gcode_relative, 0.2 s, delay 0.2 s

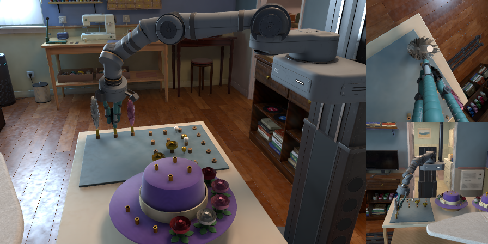R 680 -322 840, 6 -34 -94, 17 -92 34, 25. Camera 652 831 1336, -20 -89 -41, -98 22 0

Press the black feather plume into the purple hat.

G91 G1 X-3.1 Y18.4 Z14.7 A0.0 B0.0 C0.0 S18.4
